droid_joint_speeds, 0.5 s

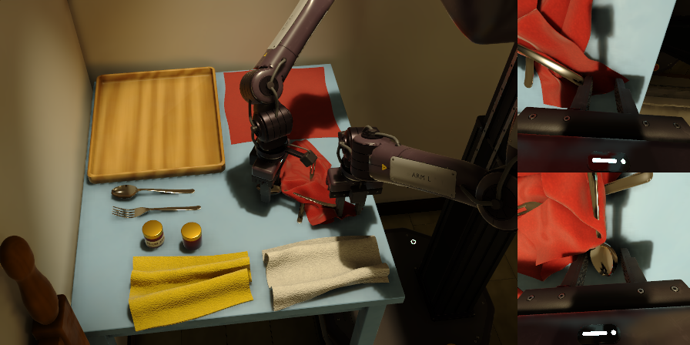R joints 37 7 -75 50 -52 -40 -40, 418 -29 15, 0 0 -100, 48 88 0, 47. L joints 6 23 -62 85 -34 -62 4, 253 51 14, 1 0 -100, -100 1 -1, 32. Torso joints 944. Base. Camera 548 809 1039, -8 -65 -75, -99 12 0

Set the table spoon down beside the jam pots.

[0.00, 0.01, 0.00, 0.01, -0.01, 0.00, 0.01, 0.65, -0.01, 0.00, 0.02, 0.00, -0.02, 0.00, 0.00, 0.82, 0.000, 0.000, 0.000, 0.000]
